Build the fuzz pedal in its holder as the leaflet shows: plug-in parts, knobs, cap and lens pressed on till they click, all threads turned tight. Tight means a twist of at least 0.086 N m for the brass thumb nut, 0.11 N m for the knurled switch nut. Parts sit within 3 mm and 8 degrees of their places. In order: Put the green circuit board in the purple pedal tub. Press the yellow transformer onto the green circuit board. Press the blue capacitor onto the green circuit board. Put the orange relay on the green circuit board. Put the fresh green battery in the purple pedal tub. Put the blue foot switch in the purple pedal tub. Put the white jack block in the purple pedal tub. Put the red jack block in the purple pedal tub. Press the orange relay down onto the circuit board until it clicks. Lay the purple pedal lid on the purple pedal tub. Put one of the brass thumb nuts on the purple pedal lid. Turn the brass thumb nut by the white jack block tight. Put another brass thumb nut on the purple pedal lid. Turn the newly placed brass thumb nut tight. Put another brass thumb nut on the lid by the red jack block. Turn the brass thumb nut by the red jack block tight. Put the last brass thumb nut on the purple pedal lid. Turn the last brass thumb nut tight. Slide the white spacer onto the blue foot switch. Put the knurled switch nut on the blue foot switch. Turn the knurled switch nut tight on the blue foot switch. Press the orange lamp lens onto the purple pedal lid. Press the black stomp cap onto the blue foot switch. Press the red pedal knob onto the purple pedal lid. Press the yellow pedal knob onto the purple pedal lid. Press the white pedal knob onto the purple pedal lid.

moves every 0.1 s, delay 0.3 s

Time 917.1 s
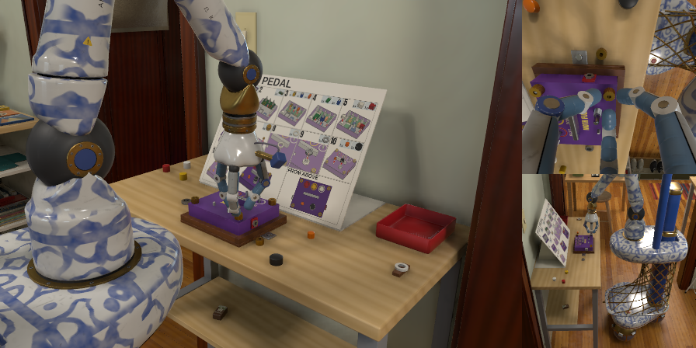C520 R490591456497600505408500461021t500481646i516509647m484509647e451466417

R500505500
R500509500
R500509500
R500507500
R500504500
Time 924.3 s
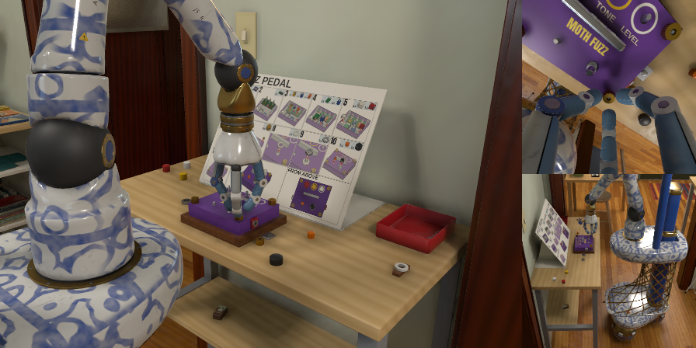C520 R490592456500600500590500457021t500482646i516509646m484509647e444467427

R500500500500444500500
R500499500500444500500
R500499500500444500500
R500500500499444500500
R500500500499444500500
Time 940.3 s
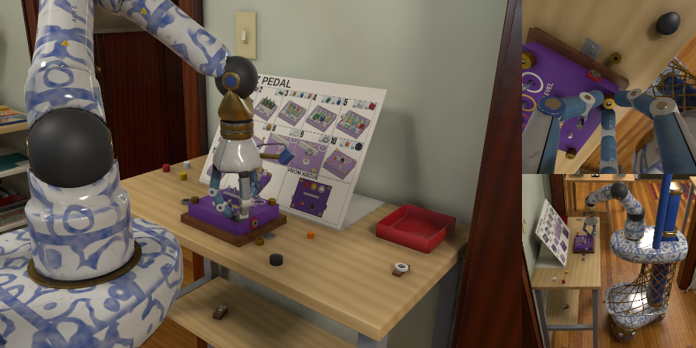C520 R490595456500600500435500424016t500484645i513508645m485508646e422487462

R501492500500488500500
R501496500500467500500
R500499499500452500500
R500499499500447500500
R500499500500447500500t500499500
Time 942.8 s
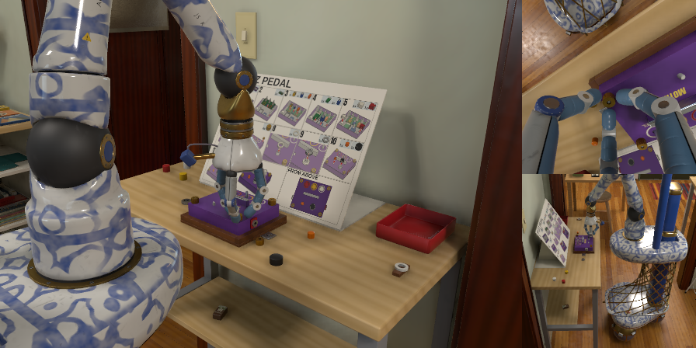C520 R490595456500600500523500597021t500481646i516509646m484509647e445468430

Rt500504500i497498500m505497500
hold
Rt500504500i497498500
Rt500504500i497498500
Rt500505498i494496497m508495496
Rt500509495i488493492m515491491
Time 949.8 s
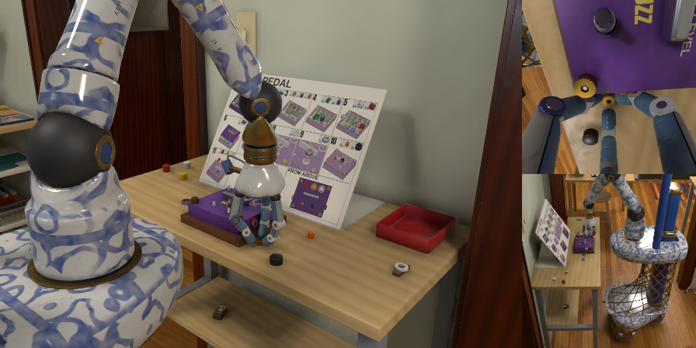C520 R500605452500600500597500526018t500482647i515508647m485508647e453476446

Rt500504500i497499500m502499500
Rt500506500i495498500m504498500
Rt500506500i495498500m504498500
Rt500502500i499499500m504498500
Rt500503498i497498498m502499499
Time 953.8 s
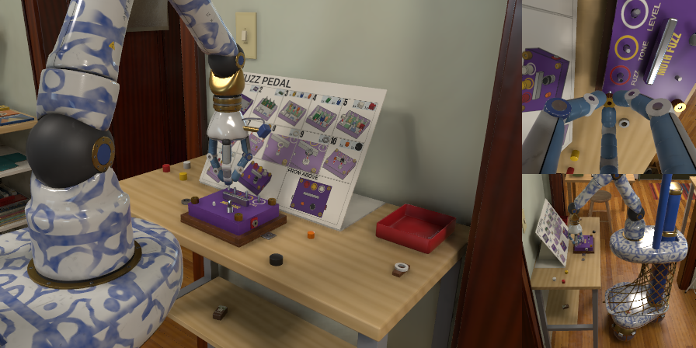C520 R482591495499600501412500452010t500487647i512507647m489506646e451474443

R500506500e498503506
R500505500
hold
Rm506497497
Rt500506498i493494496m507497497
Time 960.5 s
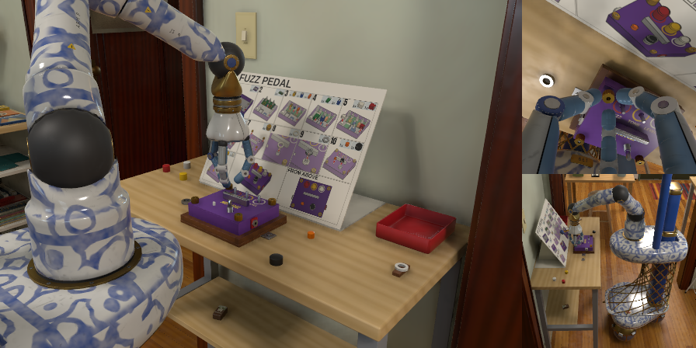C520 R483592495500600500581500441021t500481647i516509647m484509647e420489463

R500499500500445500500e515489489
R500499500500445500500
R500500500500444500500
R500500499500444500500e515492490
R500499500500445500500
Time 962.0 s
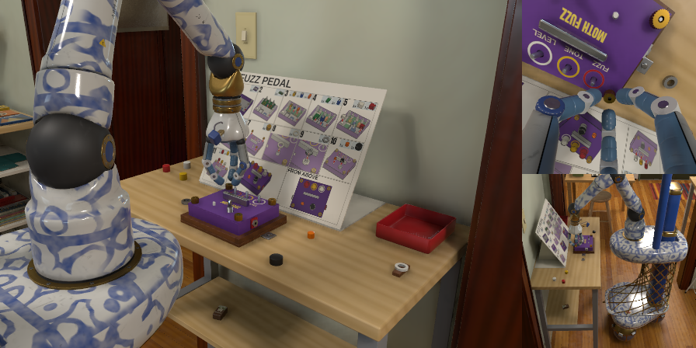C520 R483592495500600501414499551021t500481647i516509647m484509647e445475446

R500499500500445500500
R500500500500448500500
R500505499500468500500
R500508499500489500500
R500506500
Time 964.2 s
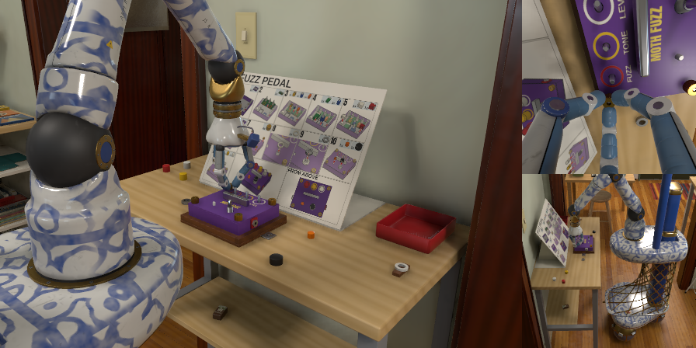C520 R482595495499600501400499506010t500487646i512506645m489507646e447476447

R500499500499555500500
R500499500500555500500
R500499500500555500500e485504509
R500499500500555500500
R500499500500555500500
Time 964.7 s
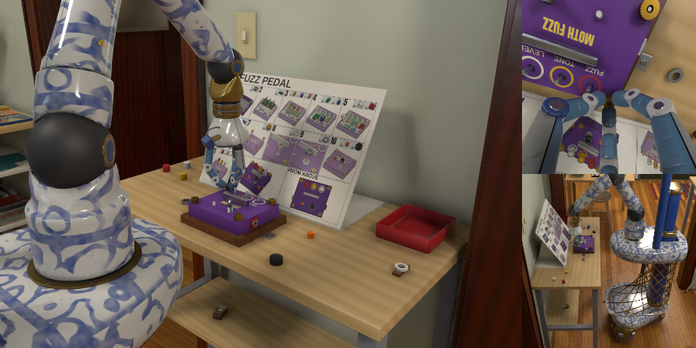C520 R483595495500600500456500590010t500487646i512506645m489507646e440478451

R500499499500555500500e484507509
R500499500500555500500
R500500500500555500500
R500500500500556500500e483510511
R500499500500556500500
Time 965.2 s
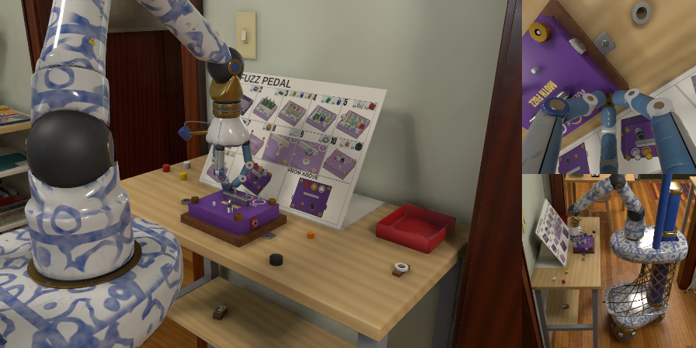C520 R483595495500600500546500589010t500487646i512506645m489506646e433480455

R500499500500555500500
R500500500500555500500e483514512
R500500500500555500500
R500499499500555500500
R501499499500555500500e483517511
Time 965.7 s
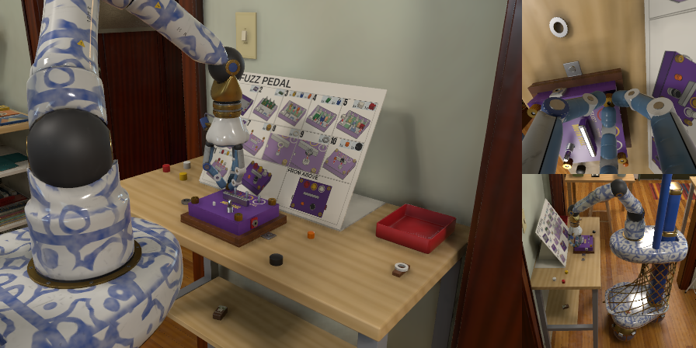C520 R483595495500600500600500494010t500487646i511506645m489506646e423487462

R500500500500555499500
R500500500500555499500
R500500499500555500500
R500500499500556500500e488519511
R500500500500556500500
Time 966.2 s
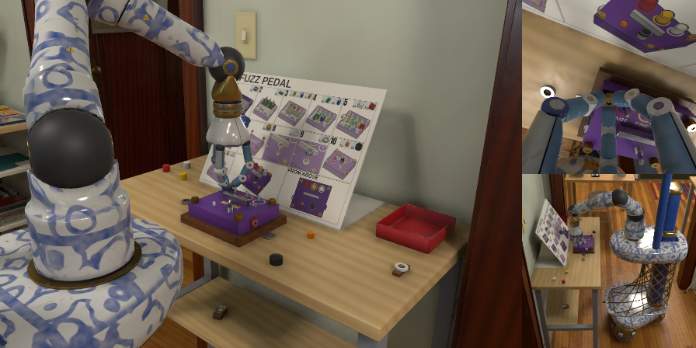C520 R483595495500600500554500416010t500487646i511506645m489506646e416495467

R500500500500555500500
R501499499500555500500e491519509
R500500499500543500500
R500500500500521500500t500506497i494497497m507495496
hold
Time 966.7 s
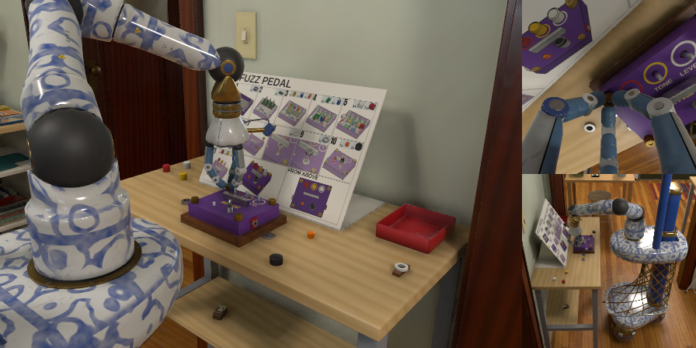C520 R483595495500600500455500411010t500487646i511506645m489506646e410504472

Rt500505498i495498498m506496497
Rt500504498i497499499m504497498
Rt500502499i498499499m502498499
Rt500501500i499500500m501500500
Rt500499500i501500500m499500500
Rt500498500i501501500m499501500
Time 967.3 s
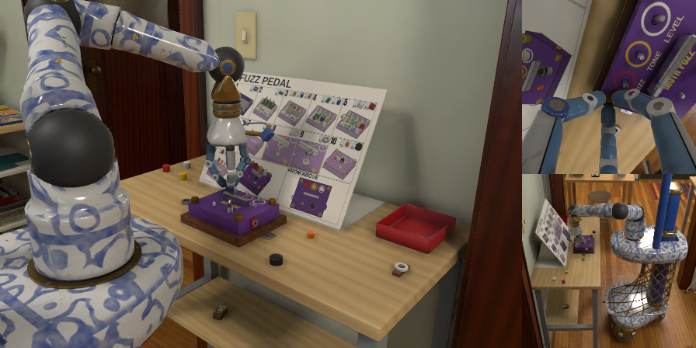C520 R483595495500600500424500435013t500485646i512507646m487506647e408508474

Rt500498499i502501499m498501499
hold
Rt500499500i501501500
Rt500499501i501501501m498502501
R500499499t500498501i502501501
R500498499
R500496500i501501501m499501500
R500493500
R500493500500488500500
R500497500500466500500e505489495
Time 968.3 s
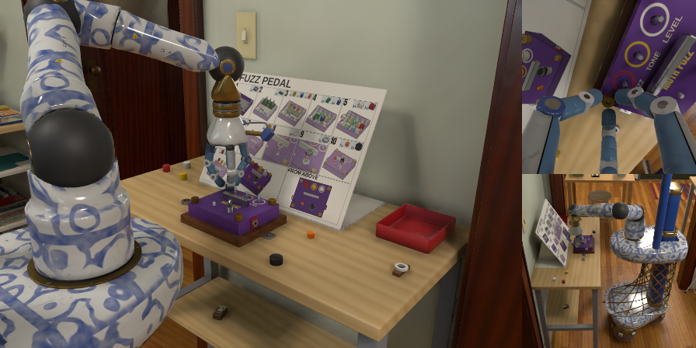C520 R483594495500600500424500435019t500482646i515508646m485509647e408507473

R501499500500450500500
R500500500500445500500
R500500500500445500500e511483491
R500499500500445500500
R500499500500445500500
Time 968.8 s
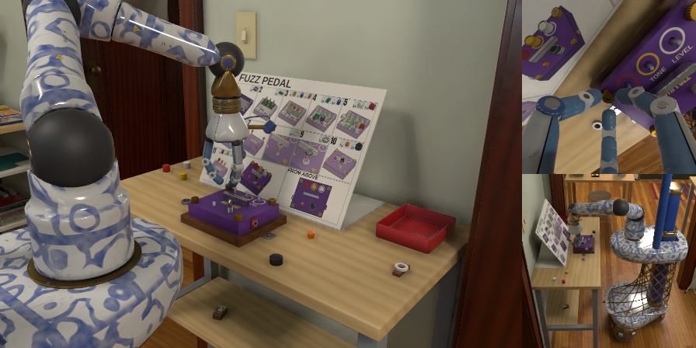C520 R483592495500600500469500405020t500482646i516509647m484509646e411500470

R500499499500445500500e513483489
R500500500500445500500
R500500500500445500500
R501499500500445500500e515484488
R500499500500445500500
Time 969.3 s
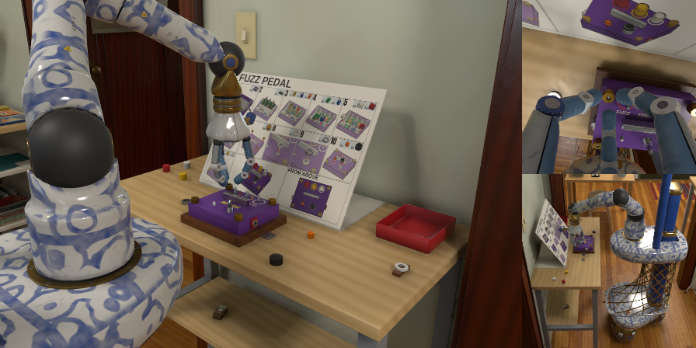C520 R483592495500600500566500425020t500482646i516509647m484509646e418491464

R500500500500445500500
R500500499500445500500e515488489
R500499500500445500500
R500499501500445500500
R500499500500445500500
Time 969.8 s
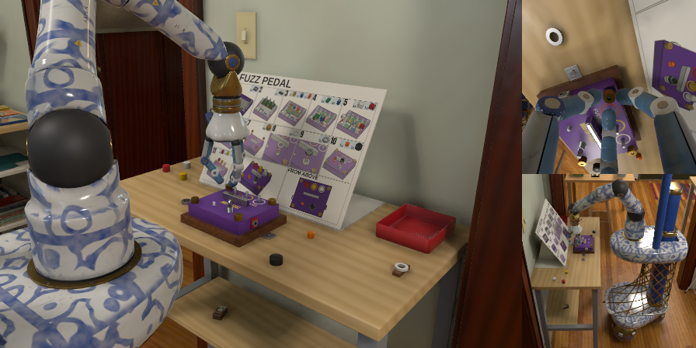C520 R483592495500600500598500519020t500482646i516509647m484509646e427483458

R500500499500445500500e514493490
R500500500500445500500
R500500500500445500500
R501499500500445500500
R500499500500445500500e512496494
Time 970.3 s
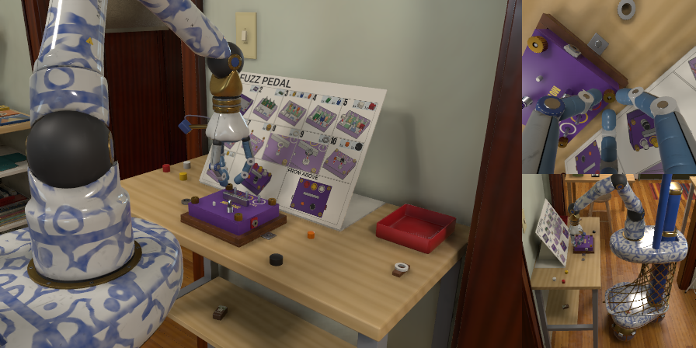C520 R483592495500600500533500594020t500482646i516509647m484509646e435478452

R500500500500445500500
R500500500500445500500
R500500500500445500500
R500499500500445500500
R500500499500445500500e509498495
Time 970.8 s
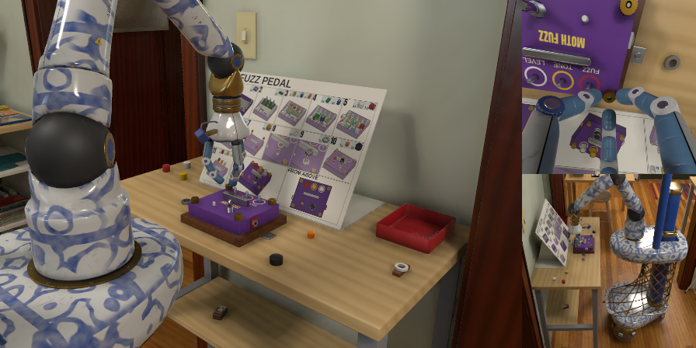C520 R483592495500600501435499576020t500482646i516509647m484509646e443476448

R500500500500445500500
R500500500500445500500
R500499500500445500500
R500502500500457500500
R500507500500479500500
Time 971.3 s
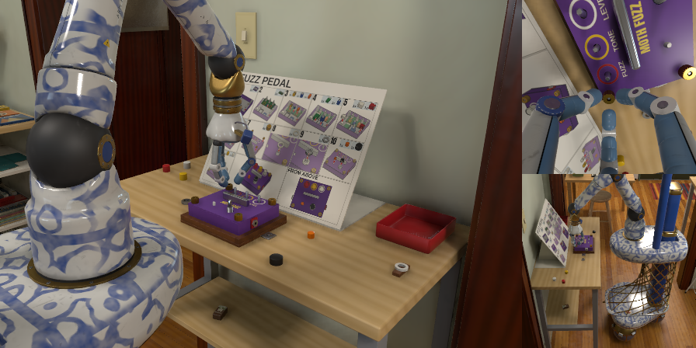C520 R482592495499600501400499492020t500482646i516509647m484509646e447475445

R500508499
hold
hold
hold
Rt500502500i497498500m502499500
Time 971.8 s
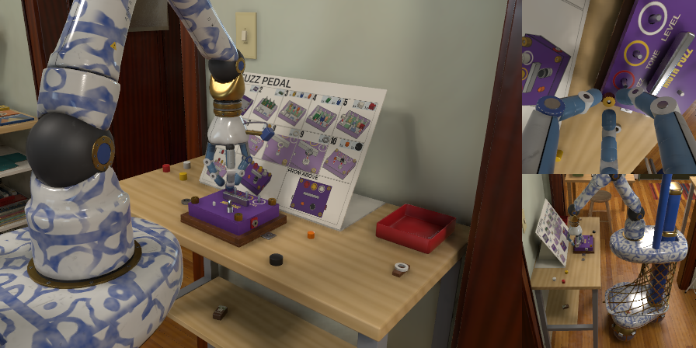C520 R482594495499600500422499437020t500482646i516509647m484509646e452475444

Rt500505500i496497500m504498500
Ri495497500m504498500
Rt500505500m504498500
R500500500t500502499i497499498m503498498
Rt500505497i493496496m506496496
R500500500500504500500t500507496i491495495m509495495
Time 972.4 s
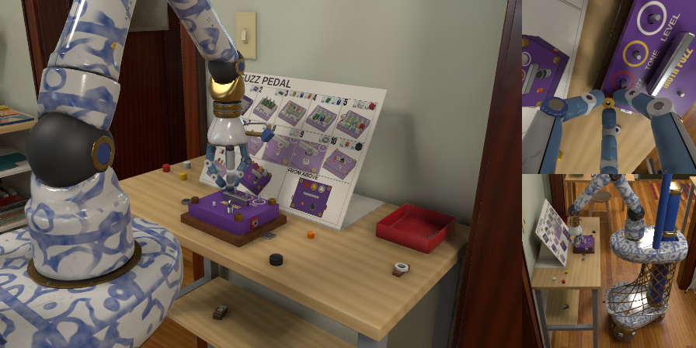C520 R482594495499600500422499437012t500486647i512506647m487508647e452475444

R500500500500523500500i492495495
R500500500500544500500t500506497m508496496e488501505
R500500500500553500500i492497496m507495496
R500500500500555500500m506494496
R500500500500555500500
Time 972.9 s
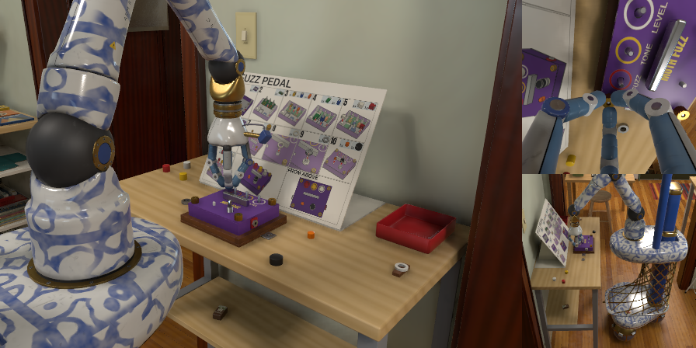C520 R482594495499600500409499458009t500487646i511505646m489508646e451475445

R500500500500555500500e486503508
R500500500500555500500
R500500500500555500500
R501500500500555500500
R501500500499555500500i491498496m506493496
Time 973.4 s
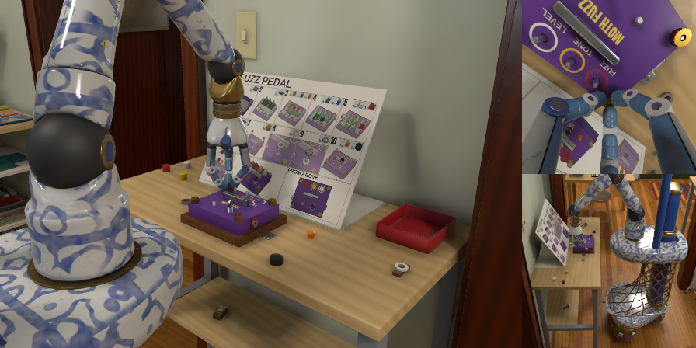C520 R482594495500600501424499565009t500487646i511505646m489508646e443477449

R501500500500556500500e484506511
R501500500500556500500
R501500500500555500500
R501500500500555500500
R501500499500555500500e483510511
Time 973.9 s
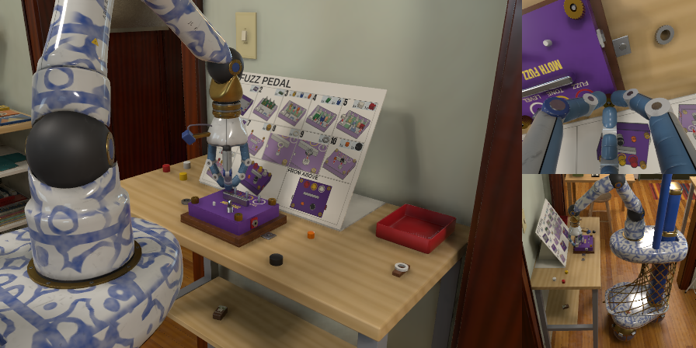C520 R482595495500600501507499600009t500487646i511505646m489507646e437479453

R501500499500555500500
R501500499500555500500
R501500499500555500500e483513512
R500500499500555500500i490499495
R500500499500555500500
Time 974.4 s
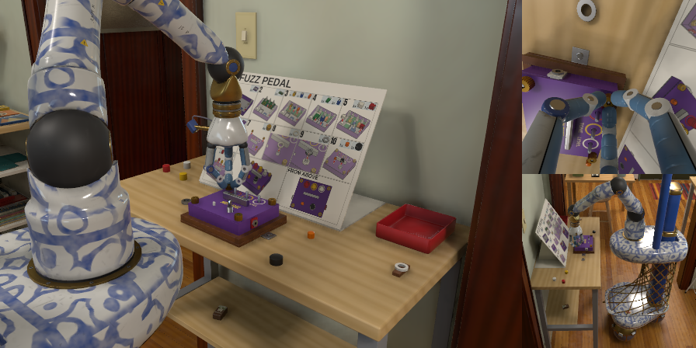C520 R483595495500600500590500544009t500487646i511505646m489507646e428483458

R500501499500555500500t500504498i492499496m504495497e484516513
R500501499500555500500t500502499i495500498m503497498
R500501499500555500500
R499501499500555501500e486519512
R499501499500555501500
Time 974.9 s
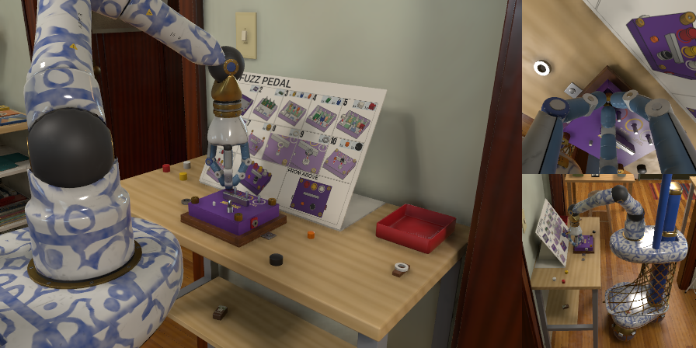C520 R483594495500600500577500437008t500487645i509506645m489505645e418492465

R499502499500555500500i496499499
R499502499499555500500e489521511
R500502500500555501500
R500502500500556501500t500502499i497499499
R500502500500552500500m502498499e493520509
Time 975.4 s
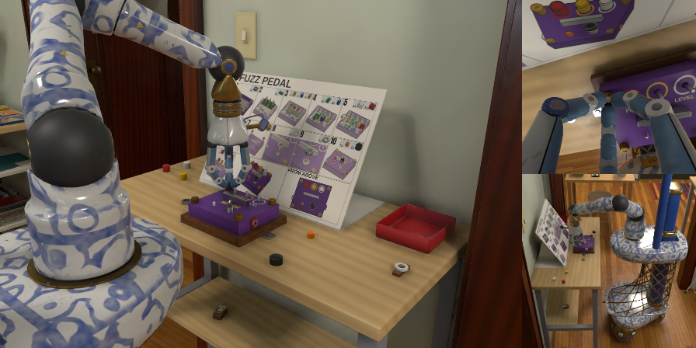C520 R483594495500600501495501400007t500488645i509506645m490505645e412499470

R500502501500532500500i498498498
hold
Ri497498498
R500502500499500500500
hold
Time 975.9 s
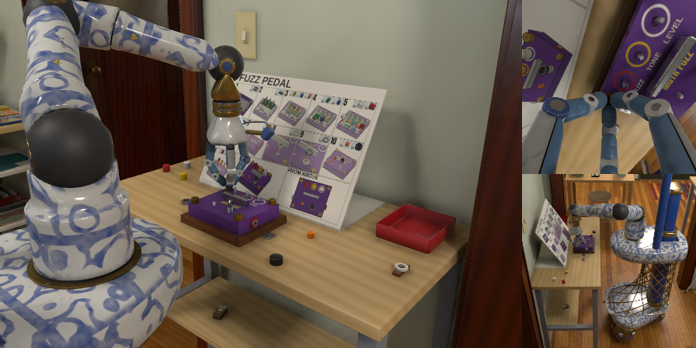C520 R483594495500600501424501435006t500489645i509506645m490506644e407509474

hold
Ri498499499m501498499
Rt500501500i499500500m500499500
Rt500499500i501500500m499500500
Rt500498500i501501500m499501500
Rt500497500i502501500m498501500
Ri502501500m497501500
Ri502501500
Rm498501501
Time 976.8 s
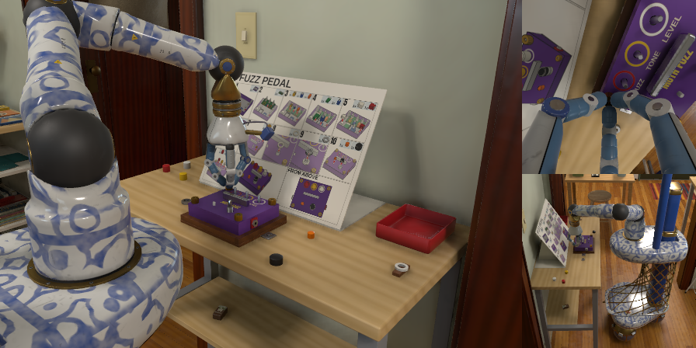C520 R483594495500600500424500435008t500487645i510506645m490506644e407509474

Ri502501501
R500499500
R500498500i501500500m501500500
R500495500t500498501i502501501m499500501
R500493499500496500500t500497501i503501501m498501501
R500495499500476500500t500497501m497501501
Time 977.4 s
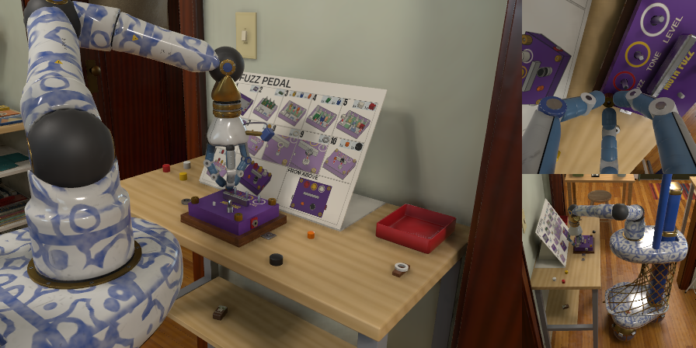C520 R483595495500600500424500435013t500486645i512508645m487508645e407509474

R500498500500455501500t500498501i502501501m498501501e507485493
R501499500500446500500
R500500500500444500500
R500500500500444500500t500499500e511481491
R500499500500444500500
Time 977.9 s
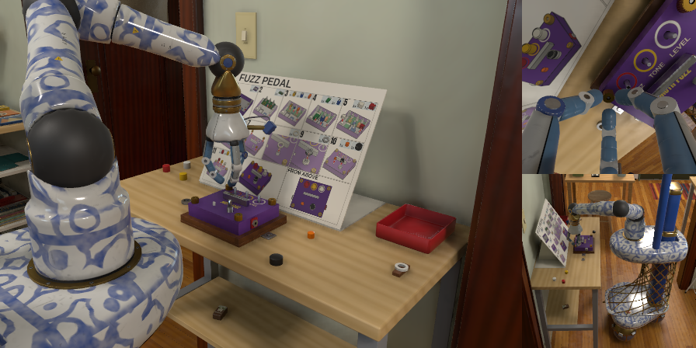C520 R483592495500600500460500408019t500482646i515509646m485509646e410502471

R500499500500444500500
R500500499500444500500e513483489
R500500500500444500500
R500500500500444500500
R500499500500444500500e516485488
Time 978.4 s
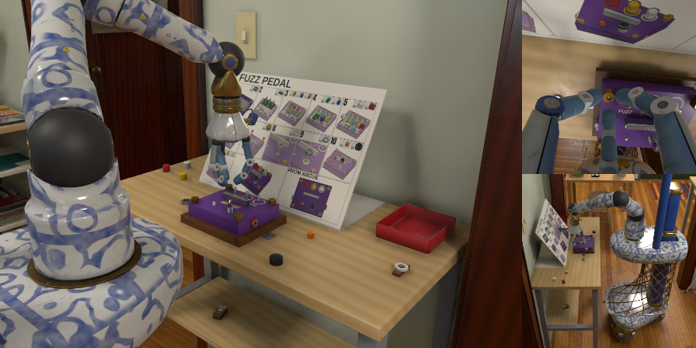C520 R483592495500600500560500420020t500481646i515509646m485509646e417492465

R500499500500444500500
R500499500500444500500
R501499500500444500500e516488489
R500500500500444500500
R500500500500444500500
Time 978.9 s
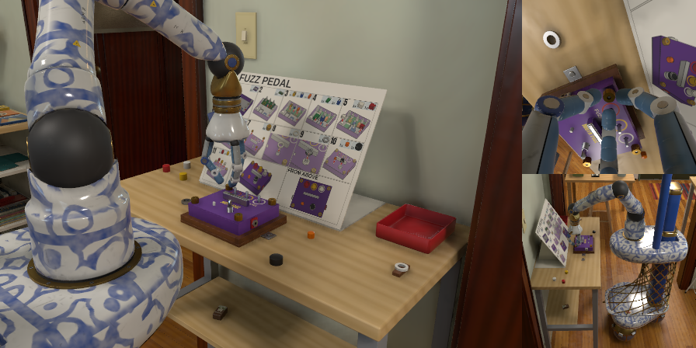C520 R483592495500600500600500503020t500481646i515509646m485509646e424485460

R501499500500444500500e516492490
R500499500500444500500
R499500500500444500500
R500500499500444500500
R500500500500444500500e512496493
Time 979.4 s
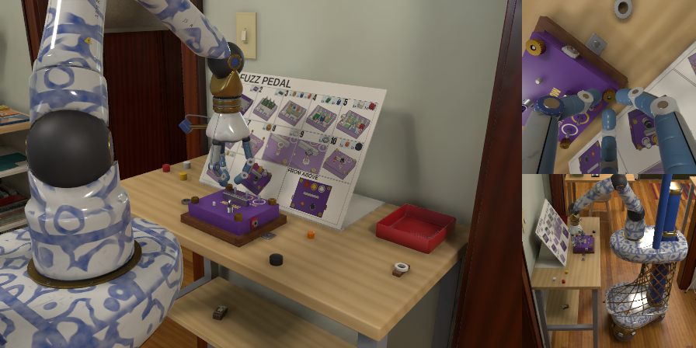C520 R483592495500600500536500593020t500481646i515509646m485509646e434478452

R500500500500444500500
R500499500500444500500
R501499500500444500500
R500500500500444500500
R500500500500444500500e509499495
